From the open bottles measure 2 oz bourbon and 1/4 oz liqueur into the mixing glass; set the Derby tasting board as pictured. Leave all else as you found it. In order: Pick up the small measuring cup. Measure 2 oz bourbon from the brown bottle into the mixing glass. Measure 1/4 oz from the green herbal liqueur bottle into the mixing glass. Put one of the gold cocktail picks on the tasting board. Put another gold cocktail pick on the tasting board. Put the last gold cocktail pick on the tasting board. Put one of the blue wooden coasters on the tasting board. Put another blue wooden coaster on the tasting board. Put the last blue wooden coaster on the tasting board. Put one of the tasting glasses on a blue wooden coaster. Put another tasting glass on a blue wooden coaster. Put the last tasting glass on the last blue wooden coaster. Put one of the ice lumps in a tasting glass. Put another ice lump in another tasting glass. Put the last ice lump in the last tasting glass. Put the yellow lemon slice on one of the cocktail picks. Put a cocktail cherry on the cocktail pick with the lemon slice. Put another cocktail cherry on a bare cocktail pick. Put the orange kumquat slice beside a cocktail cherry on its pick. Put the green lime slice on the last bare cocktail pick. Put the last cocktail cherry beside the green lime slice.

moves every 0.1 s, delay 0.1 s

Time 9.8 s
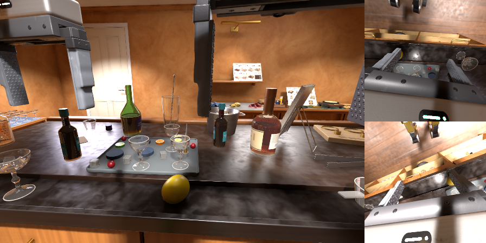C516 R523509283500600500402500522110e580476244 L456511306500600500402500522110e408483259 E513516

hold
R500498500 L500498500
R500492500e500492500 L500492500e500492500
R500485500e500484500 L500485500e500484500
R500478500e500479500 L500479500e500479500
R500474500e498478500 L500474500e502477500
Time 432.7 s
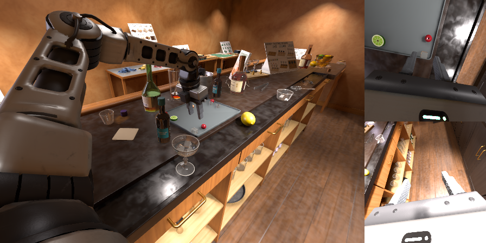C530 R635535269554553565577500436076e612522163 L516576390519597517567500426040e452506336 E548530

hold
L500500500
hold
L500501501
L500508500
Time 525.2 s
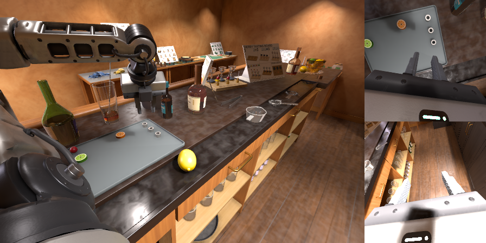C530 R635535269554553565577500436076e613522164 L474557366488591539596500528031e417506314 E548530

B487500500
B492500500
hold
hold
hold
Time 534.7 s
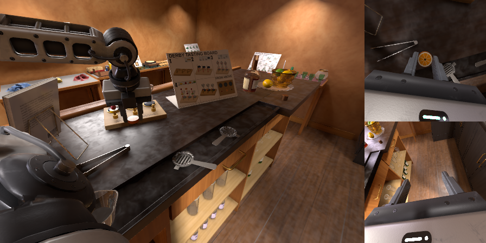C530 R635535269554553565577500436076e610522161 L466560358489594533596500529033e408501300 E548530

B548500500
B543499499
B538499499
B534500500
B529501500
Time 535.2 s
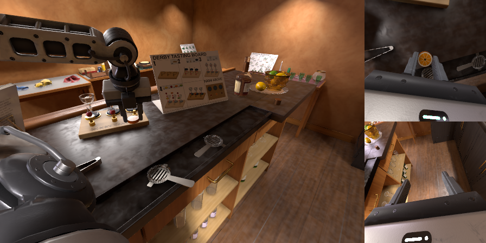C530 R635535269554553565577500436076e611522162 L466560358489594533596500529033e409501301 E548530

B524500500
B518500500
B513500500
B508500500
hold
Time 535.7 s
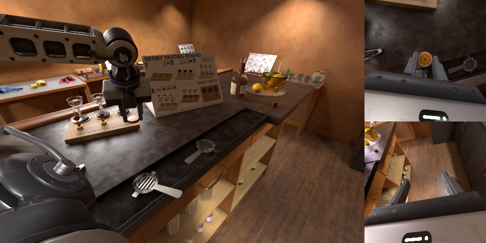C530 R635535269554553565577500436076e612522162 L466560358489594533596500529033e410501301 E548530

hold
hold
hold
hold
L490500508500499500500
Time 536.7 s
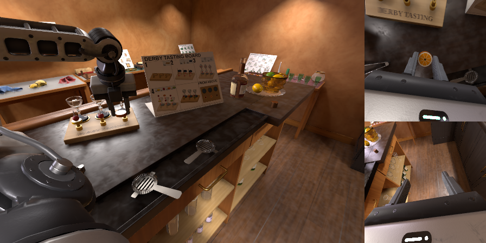C530 R635535269554553565577500436076e612522163 L451560369488594532594500533033e409502299 E548530

L458500533500497500500
L458500534500497500500
L458500534501497500500
L460501532501497501500
L469506524500498501500
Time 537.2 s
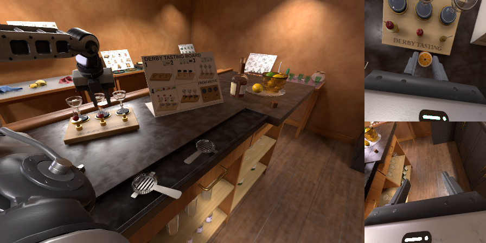C530 R635535269554553565577500436076e612522163 L428560387487594532592500538033e408506302 E548530

L481510515500498500500
L492508507
hold
hold
hold
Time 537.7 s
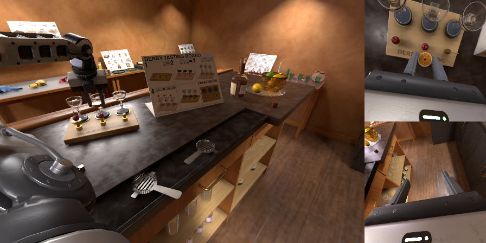C530 R635535269554553565577500436076e612522163 L421563393486594531591500541033e409509306 E548530

L497501508
L493503515
L493506516
L494506513
L497506508
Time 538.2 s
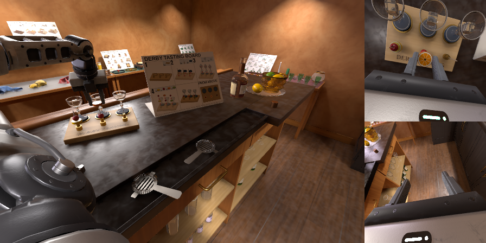C530 R635535269554553565577500436076e612522163 L418565398486594531591500541033e410511310 E548530

L499507503
L500506500
L500505500
L500503500
hold
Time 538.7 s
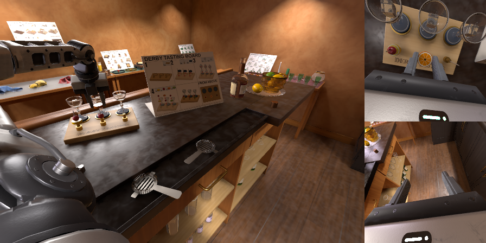C530 R635535269554553565577500436076e612522163 L418568399486594531591500541033e411513311 E548530

hold
hold
hold
hold
hold
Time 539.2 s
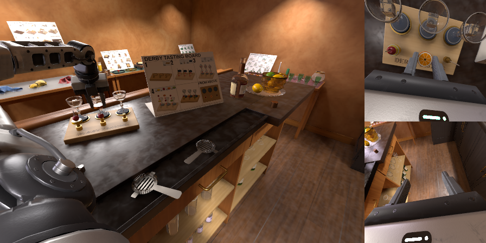C530 R635535269554553565577500436076e612522163 L418568399486594531591500541033e411513311 E548530

L500500499
hold
hold
hold
L500506500
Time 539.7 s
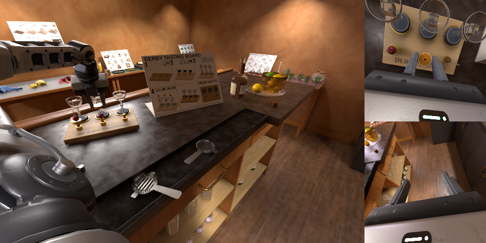C530 R635535269554553565577500436076e612522163 L418568399486594531591500541033e411513311 E548530

L500512501
L500514501
L500513501
L500510500
L500508500
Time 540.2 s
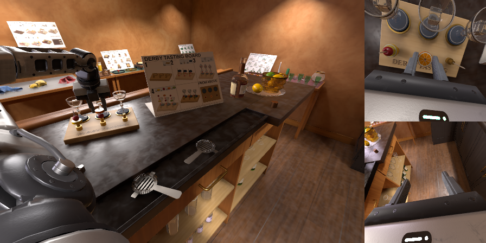C530 R635535269554553565577500436076e612522163 L418574399486594531591500541033e411514312 E548530

hold
L500502500500500500509
L500500500
hold
hold
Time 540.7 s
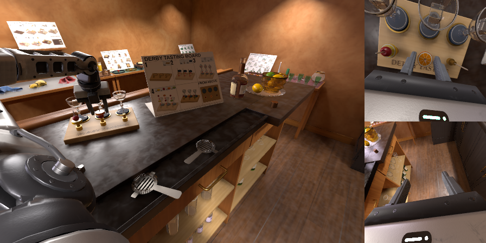C530 R635535269554553565577500436076e612522163 L418575399486594531591500541042e411514312 E548530

L500498500
L500491500e499501499
L501482499e498501498
L507473496500502500500e498496495
L515470491500505500500
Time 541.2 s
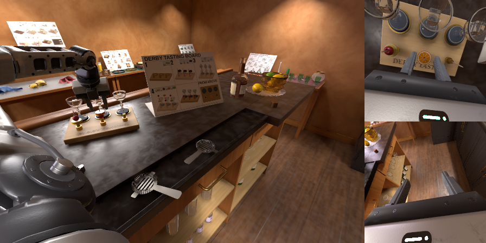C530 R635535269554553565577500436076e612522163 L418570399486594531591500540042e410514311 E548530

L528480483500509500500
L539493477500512500500
L544500474500513500500
L545500473500514500500
L545500473499514500500
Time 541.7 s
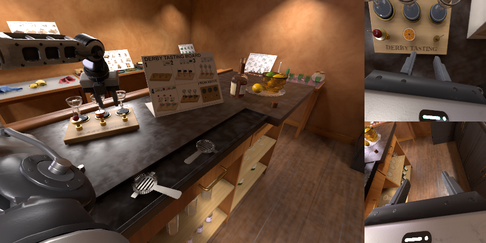C530 R635535269554553565577500436076e612522163 L436563388492594534597500522042e409509306 E548530

L545500473499514500500
L546501473500514499500
L546501473500514499500
L545500473499514500500e501506507
L543501474499513500500
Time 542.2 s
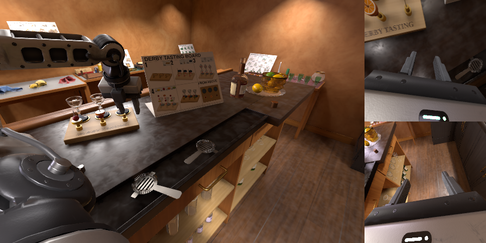C530 R635535269554553565577500436076e612522163 L460563374501594535600500496042e409507304 E548530

L537500479500511499500
L528500483500509500500
L516500490
hold
hold
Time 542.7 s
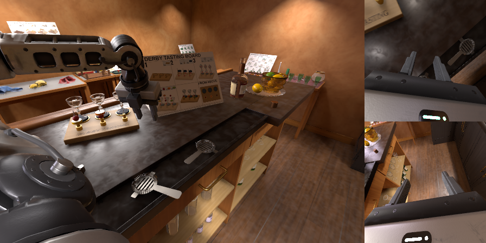C530 R635535269554553565577500436076e612522163 L475563365506594534598501481042e410510309 E548530

hold
hold
hold
B497500500
B493500500
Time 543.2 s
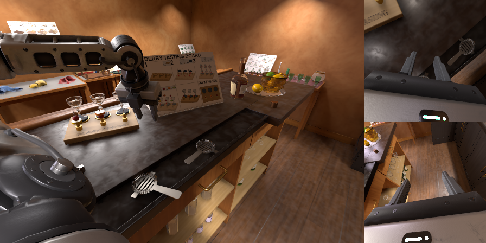C530 R635535269554553565577500436076e612522163 L475563365506594534598501481042e410510309 E548530

B489500500
B485500500
B480500500
B475500500
B470500500
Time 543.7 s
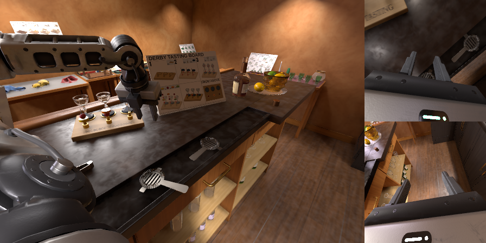C530 R635535269554553565577500436076e613522163 L475563365506594534598501481042e411510310 E548530

B466500500
B463500500
B459500500
B455500501
B451500501
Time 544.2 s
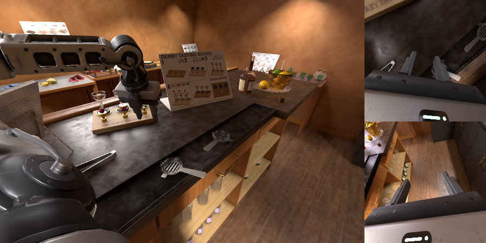C530 R635535269554553565577500436076e614522164 L475563365506594534598501481042e412510311 E548530

B447500500
B444500500
B441500500
B438500500
B435500500
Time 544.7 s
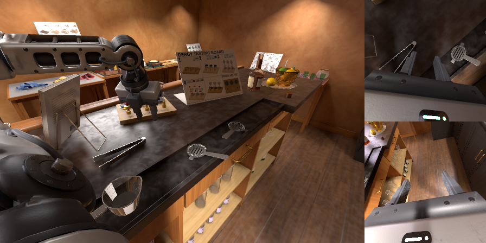C530 R635535269554553565577500436076e614522165 L475563365506594534598501481042e413510311 E548530

B433500501
B431500501
B429500500
B428500500
B426500500
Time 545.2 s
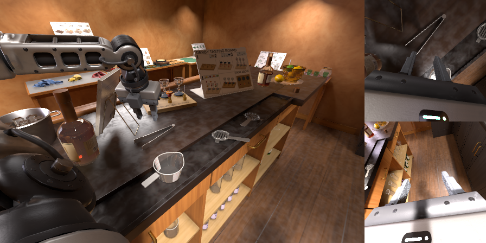C530 R635535269554553565577500436076e615522165 L475563365506594534598501481042e413510312 E548530

B425500500
B424500500
B423500501
B423500501
B423500500
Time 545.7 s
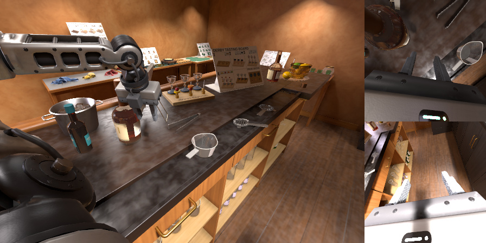C530 R635535269554553565577500436076e615522165 L475563365506594534598501481042e413510312 E548530

B424500500
B424500500
B425500501
B426500501
B427500500
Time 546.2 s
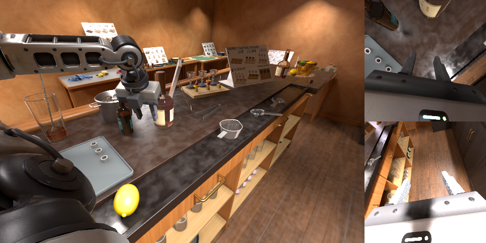C530 R635535269554553565577500436076e615522165 L475563365506594534598501481042e413510312 E548530

B429500500
B431500500
B433500501
B436500500
B439500500
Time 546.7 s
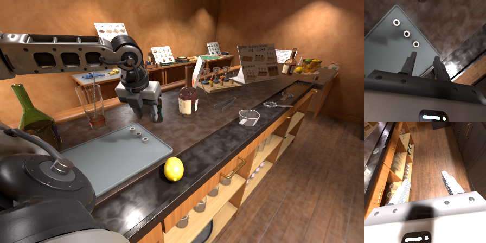C530 R635535269554553565577500436076e615522165 L475563365506594534598501481042e413510312 E548530

B441500500
B444500501
B448500500
B451500500
B455500500
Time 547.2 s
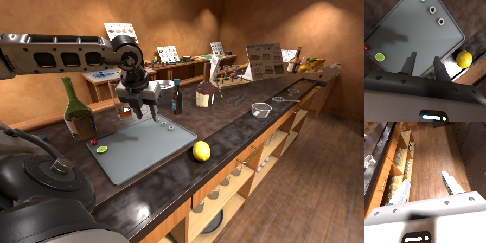C530 R635535269554553565577500436076e614522165 L475563365506594534598501481042e412510311 E548530

B459500501
B463500500
B467500500
B471500500
B475500500
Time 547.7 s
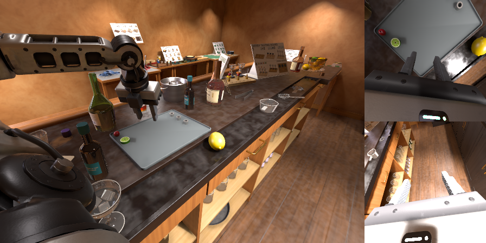C530 R635535269554553565577500436076e613522164 L475563365506594534598501481042e412510310 E548530

B480500500
B485500500
B489500500
B494500500
hold
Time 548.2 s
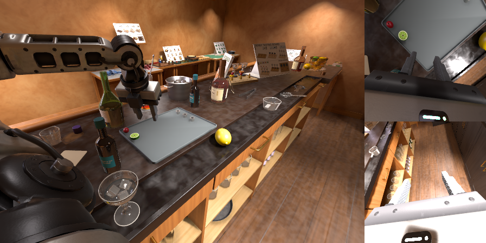C530 R635535269554553565577500436076e612522163 L475563365506594534598501481042e411510309 E548530

hold
L494507507500503500500
L486514513500506500500
L479520520500509500500
L476525524500511500500
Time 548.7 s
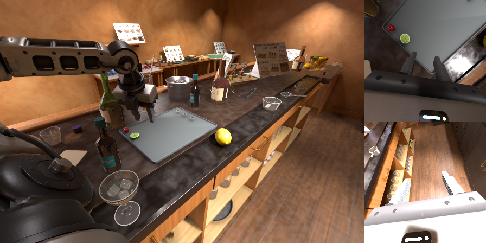C530 R635535269554553565577500436076e612522163 L471567369508594533597501476042e410510308 E548530

L474527526500512499500
L474526526500511499500
L477522522500510500500
L483517516500508500500
L491509508
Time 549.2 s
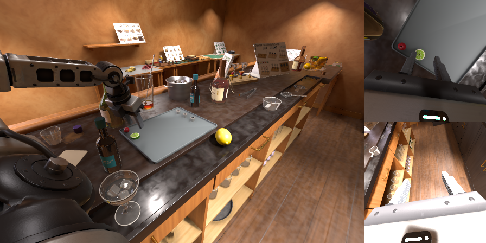C530 R635535269554553565577500436076e612522163 L458580382515594530590500457042e408514308 E548530

hold
hold
hold
hold
L499507500500500501500
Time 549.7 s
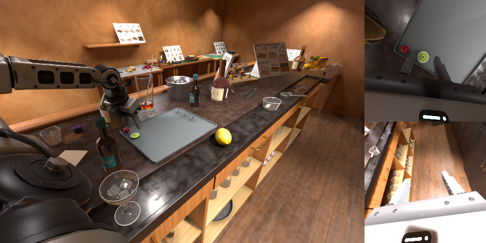C530 R635535269554553565577500436076e612522163 L457582383516594530589500455042e408515308 E548530

L498515500
L499519499
L499519499
L499517500
L499514500
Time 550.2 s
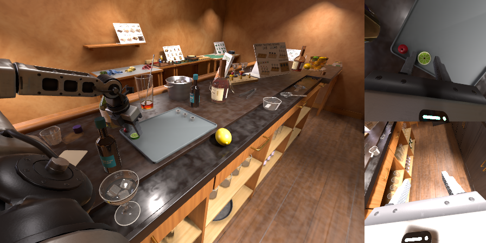C530 R635535269554553565577500436076e612522163 L456590383515594530589500455042e409515310 E548530

L500509500
hold
hold
L500500500500500500497
L500500500500500500496
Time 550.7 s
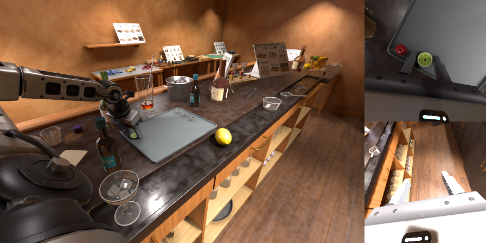C530 R635535269554553565577500436076e612522163 L456593383515594530589500455040e409516311 E548530

hold
L500500500500500500497
hold
L500500500500500500497
hold
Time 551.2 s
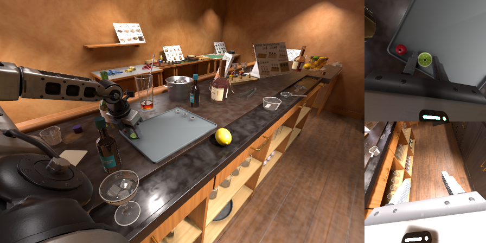C530 R635535269554553565577500436076e612522163 L456593383515594530589500455034e409516311 E548530

hold
L500500500500500500496
L500500500500500500509
L500500500500500500497
hold
